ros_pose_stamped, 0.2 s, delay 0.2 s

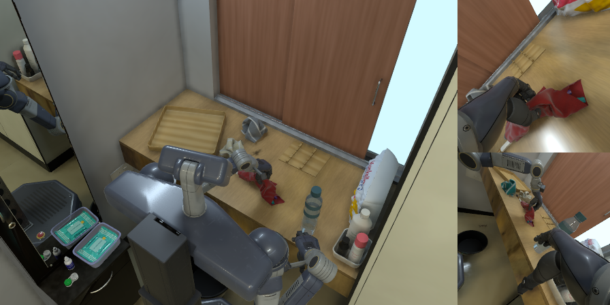R 293 -231 932, 15 15 -98, 71 67 21, 96, tips 15 -12 123, 21 105 125, 4 106 125, -13 107 122, -28 104 102. L 564 97 852, 1 0 -100, -98 22 -1, 15, tips 15 -34 124, 21 -63 125, 4 -64 125, -12 -66 121, -28 -60 109. Base. Camera -453 -498 2235, 55 43 -72, 60 -80 -1
right_pose: {position: {x: 0.2932, y: -0.2309, z: 0.9322}, orientation: {x: 0.393, y: 0.913, z: 0.099, w: 0.040}}
right_gripper: {position: 0.0960}
right_thumb: {thumb_x: 0.0150, thumb_y: -0.0121, thumb_z: 0.1230}
right_index: {index_x: 0.0210, index_y: 0.1047, index_z: 0.1246}
right_middle: {middle_x: 0.0036, middle_y: 0.1060, middle_z: 0.1252}
right_ring: {ring_x: -0.0128, ring_y: 0.1067, ring_z: 0.1215}
right_little: {little_x: -0.0281, little_y: 0.1044, little_z: 0.1022}
left_pose: {position: {x: 0.5643, y: 0.0972, z: 0.8521}, orientation: {x: -0.625, y: 0.780, z: -0.004, w: 0.004}}
left_gripper: {position: 0.0147}
left_thumb: {thumb_x: 0.0153, thumb_y: -0.0336, thumb_z: 0.1239}
left_index: {index_x: 0.0211, index_y: -0.0631, index_z: 0.1248}
left_middle: {middle_x: 0.0043, middle_y: -0.0636, middle_z: 0.1248}
left_ring: {ring_x: -0.0124, ring_y: -0.0656, ring_z: 0.1214}
left_little: {little_x: -0.0275, little_y: -0.0597, little_z: 0.1094}
base: {forward: 0.0000, left: 0.0000, turn_left: 0.000}

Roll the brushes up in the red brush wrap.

right_pose: {position: {x: 0.2931, y: -0.2309, z: 0.9322}, orientation: {x: 0.393, y: 0.913, z: 0.099, w: 0.040}}
right_thumb: {thumb_x: 0.0152, thumb_y: -0.0119, thumb_z: 0.1235}
right_index: {index_x: 0.0210, index_y: 0.1059, index_z: 0.1244}
right_middle: {middle_x: 0.0037, middle_y: 0.1062, middle_z: 0.1252}
right_ring: {ring_x: -0.0127, ring_y: 0.1063, ring_z: 0.1216}
right_little: {little_x: -0.0280, little_y: 0.1046, little_z: 0.1023}
left_pose: {position: {x: 0.5618, y: 0.0940, z: 0.8376}, orientation: {x: -0.625, y: 0.780, z: -0.004, w: 0.004}}
left_gripper: {position: 0.0135}
left_thumb: {thumb_x: 0.0153, thumb_y: -0.0343, thumb_z: 0.1234}
left_index: {index_x: 0.0210, index_y: -0.0627, index_z: 0.1247}
left_middle: {middle_x: 0.0043, middle_y: -0.0634, middle_z: 0.1247}
left_ring: {ring_x: -0.0124, ring_y: -0.0655, ring_z: 0.1214}
left_little: {little_x: -0.0276, little_y: -0.0596, little_z: 0.1094}
